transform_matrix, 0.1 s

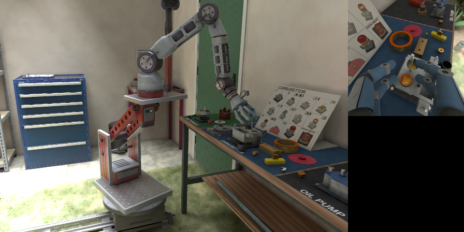R 754 266 115, 71 7 -70, 10 -100 0, 42, tips 18 -29 147, 18 28 147, -18 29 146, -18 -28 146. Base. Camera 1515 -885 473, -75 62 -25, 63 77 1
matrix: 0.694 0.097 0.714 0.754 0.070 -0.995 0.067 0.266 0.717 0.004 -0.697 0.115; gripper: 0.042; thumb: 0.018 -0.029 0.147; index: 0.018 0.028 0.147; middle: -0.018 0.029 0.146; ring: -0.018 -0.028 0.146
base: 0.000 0.000 0.000

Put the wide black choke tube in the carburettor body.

matrix: 0.686 0.175 0.706 0.751 0.125 -0.985 0.122 0.256 0.717 0.004 -0.697 0.119; gripper: 0.049; thumb: 0.018 -0.033 0.147; index: 0.018 0.034 0.147; middle: -0.018 0.033 0.147; ring: -0.018 -0.033 0.147
